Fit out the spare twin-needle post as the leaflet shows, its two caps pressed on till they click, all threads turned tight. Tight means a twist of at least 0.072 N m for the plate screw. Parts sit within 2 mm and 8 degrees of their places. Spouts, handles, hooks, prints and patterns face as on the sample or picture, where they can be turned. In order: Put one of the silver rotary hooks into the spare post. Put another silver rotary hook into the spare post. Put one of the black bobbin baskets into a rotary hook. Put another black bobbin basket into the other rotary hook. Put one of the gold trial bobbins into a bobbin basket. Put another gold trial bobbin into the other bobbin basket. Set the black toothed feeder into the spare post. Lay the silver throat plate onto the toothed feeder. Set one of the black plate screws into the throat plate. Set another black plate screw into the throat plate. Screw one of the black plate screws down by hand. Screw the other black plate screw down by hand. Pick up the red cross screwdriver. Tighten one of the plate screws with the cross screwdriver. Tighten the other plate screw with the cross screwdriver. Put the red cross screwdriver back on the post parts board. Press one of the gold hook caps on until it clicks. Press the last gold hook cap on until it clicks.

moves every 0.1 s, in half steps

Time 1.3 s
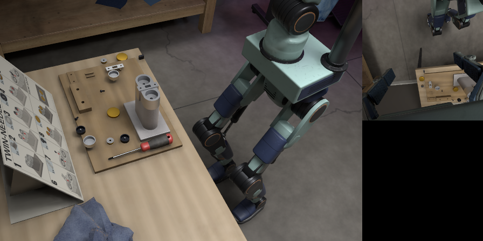C550 R534682557500600500555500416138e615594528

R500500500500500500460
R492504494500500500460
R480510486500500500460
R463522474500500500460
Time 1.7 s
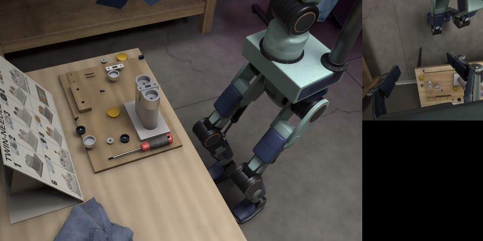C550 R531683555500600500555500416108e613594527

R447536461500500500460
R436550450500498500460
R427560444500498500462
R424564442
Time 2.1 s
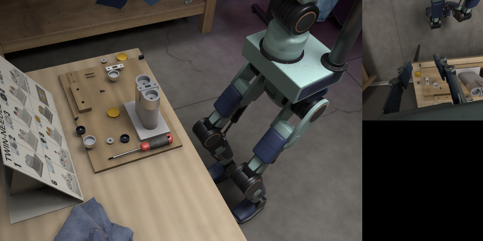C550 R516694544501600501556500417050e597593519

R422566441
R422566443
R422566443
R422568443
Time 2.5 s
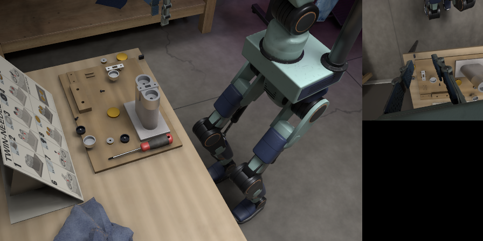C550 R500709532501600501556500417048e576598508

R424568442499498502500
R424568442
R425566444
R425568444
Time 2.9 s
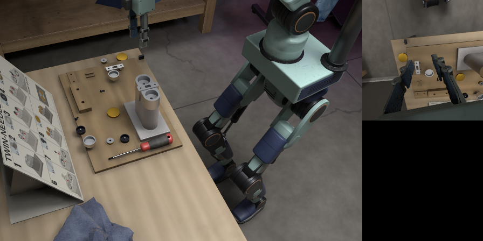C550 R485722521501600500557500418048e558608499

R425570444
R430566447499498502500e435562468
R437560453
R453546466
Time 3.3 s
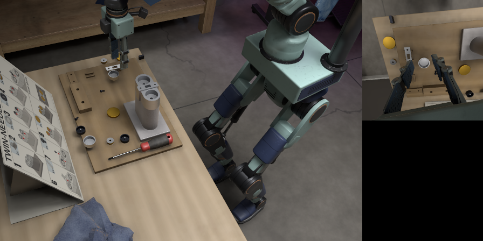C550 R469738508501600500557500418048e543621492

R468534479
R483518490
R495506495
hold
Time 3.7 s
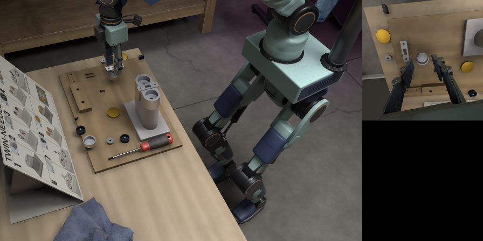C550 R466741506500600500557500418048e539625491

R500500500
hold
R498508500
R498520500
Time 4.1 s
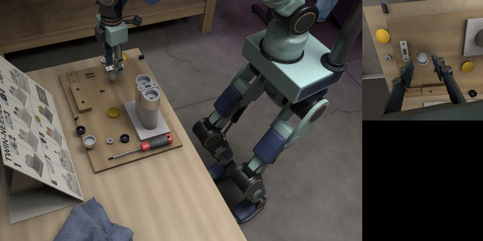C550 R466742506500600500557500418048e539626491

R498526500
R500524502
R500518502
R500512500
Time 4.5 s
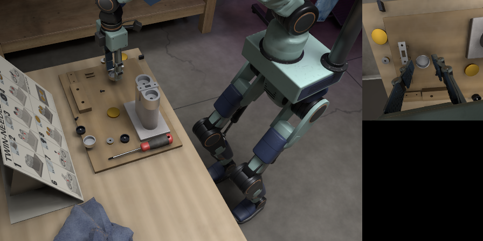C550 R466747507500600500557500418048e537628491

R500506500
R500504500
hold
hold
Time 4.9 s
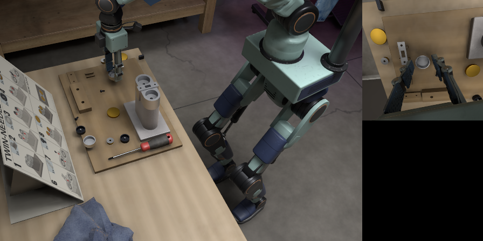C550 R466748506500600500557500418048e537628491

R500500500500500500484
hold
hold
hold
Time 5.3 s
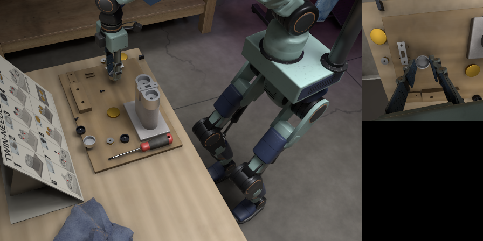C550 R466748506500600500557500418034e537628491

hold
hold
R500482500500498500500
R501460498500492500500
R506434490500478500500
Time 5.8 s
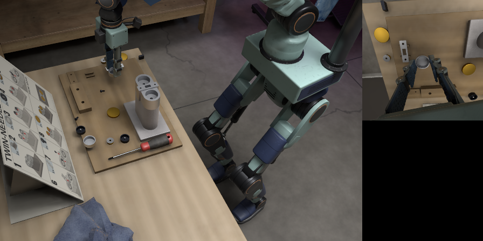C550 R466742506500600500561500421034e538626491

R515414478500464500500
R527404460500450500500
R538404445500440500500
R547414431500434500500e565448497
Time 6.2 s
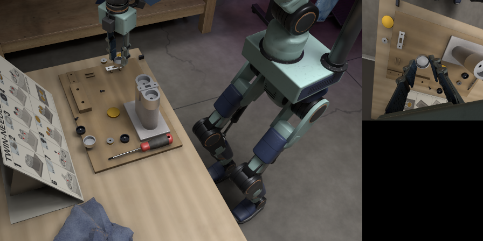C550 R472722497499600500587501450034e550615493

R553422423500432498500e565454495
R558432416500430498500
R559442414500430500500
R564454408500432500500
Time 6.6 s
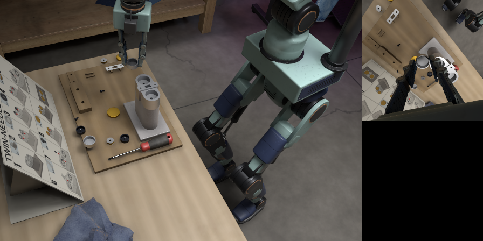C550 R485708478499600500600501501034e564605493

R566462406500434498500
R559476414500444498500
R551490424500456498500
R538506445500472498500
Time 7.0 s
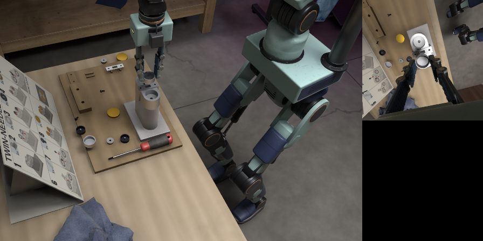C550 R497704461500600500592500538034e572602493

R522518470500486498500
R509514487500494500500
hold
R500500500498500500500
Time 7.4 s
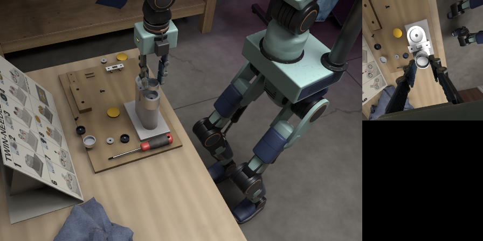C550 R499706458500600500591500542034e573602492

hold
hold
R498512499
R498524499
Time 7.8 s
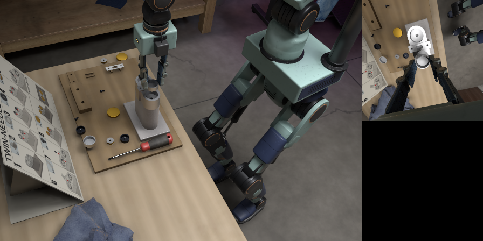C550 R499708458500600500591500542034e572602492

R498526499
R498522499
R500520500
R500520500
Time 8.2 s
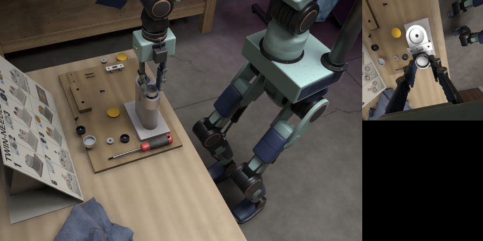C550 R499712458500600500591500542034e570603490

R500520500
R502518500
R500514500
R500512500
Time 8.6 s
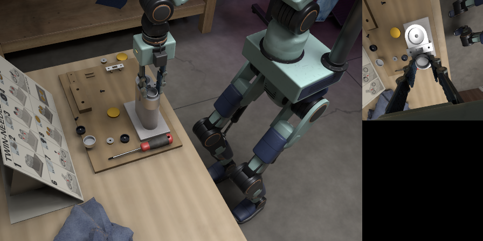C550 R499716458500600500591501542034e569604489

hold
R500506500
hold
hold
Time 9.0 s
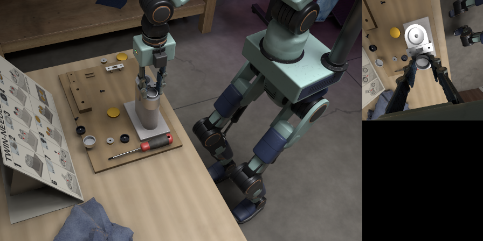C550 R499716458500600499591501542034e569604489

R500504500501500498509
hold
R500502500500500500500
hold
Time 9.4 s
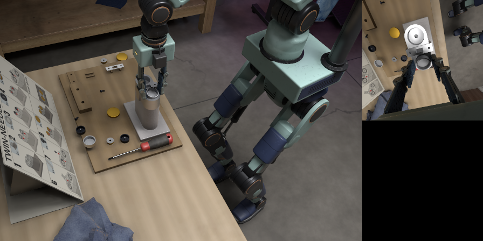C550 R499717458500600500591500542043e569604489

hold
hold
R502496500506500507500
R503492497514500515500
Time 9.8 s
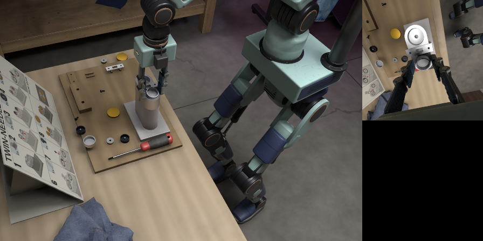C550 R499716458497600503591502542043e570604489

R507490494520500522500
R505494497520500522500
R503498497512500516500
hold
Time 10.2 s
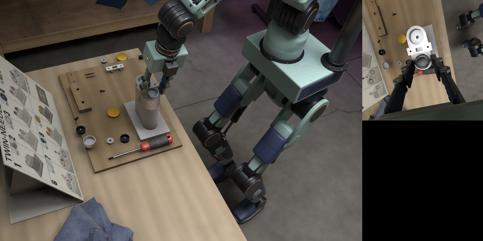C550 R500715457484598513590509543043e576603486

hold
hold
R500500498500500500488
hold
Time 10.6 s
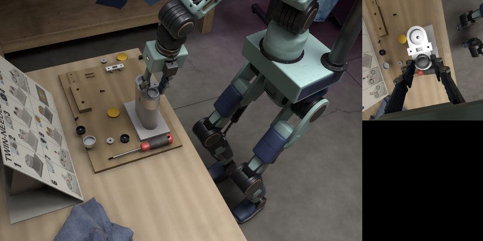C550 R500715457484598514590509543039e577602486

hold
hold
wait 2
R500496502497500497500
R499492502494500491500
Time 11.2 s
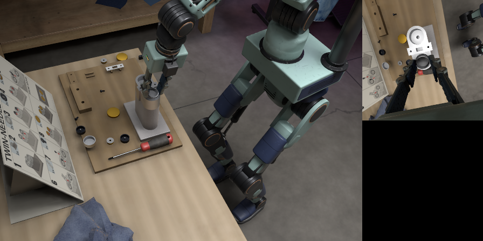C550 R500715457484598513590509543034e576602486

R495492503489500488500
R495494503486500485500
R495494505486500483500
R497494505486500483500
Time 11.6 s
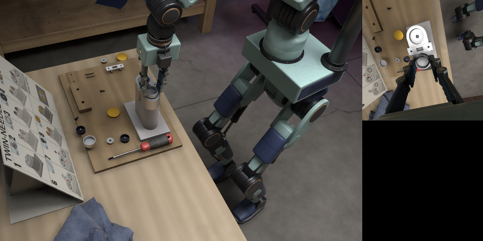C550 R499713458495600504591503542034e572603489

R497498503491500490500
hold
hold
R502498500500500500500
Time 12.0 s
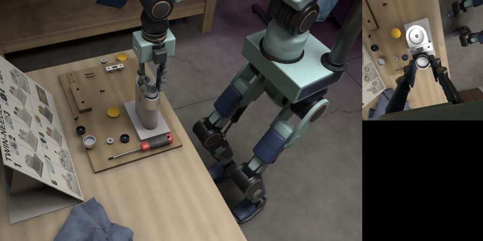C550 R499713458500600500591500542034e570603490

hold
hold
R502502500
hold
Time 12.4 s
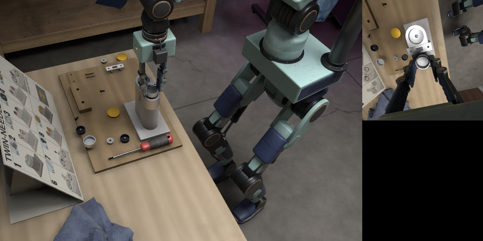C550 R499713458500600500591500542034e570603490

hold
hold
R499500502
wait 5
R500502498
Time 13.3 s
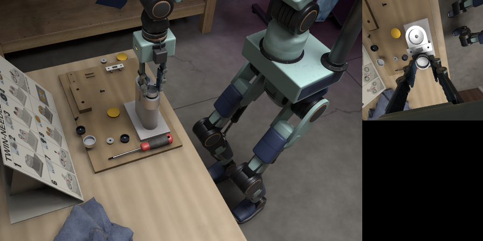C550 R499713458500600500591500542034e570603490

hold
hold
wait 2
R500502502
R500506502
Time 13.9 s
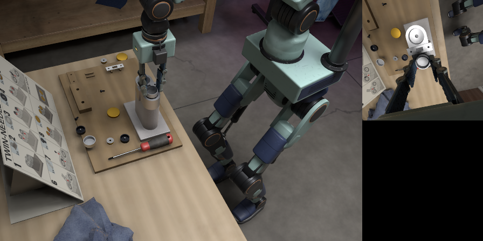C550 R499714458500600500591500542034e570604490

R500508500
R502510500
R500510500
R500508500e500504492
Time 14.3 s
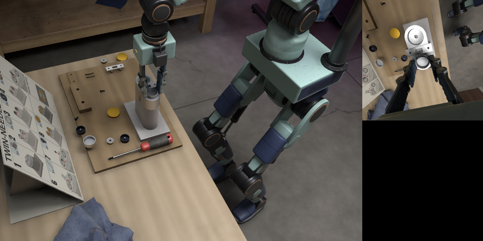C550 R499716458500600500591500542034e569604490

R500508500
hold
hold
R500502500500500500509
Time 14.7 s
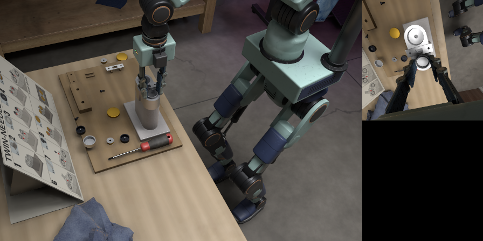C550 R499717458500600500591500542034e570604489

hold
hold
hold
hold
hold
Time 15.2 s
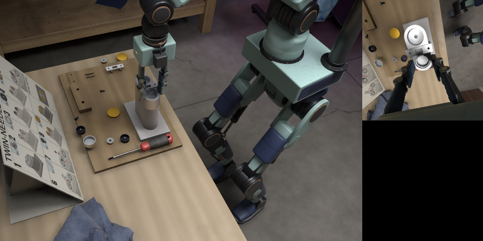C550 R499717458500600500591500542043e570604489

R493488498
R482478492500500500505
R455480476
R429492462
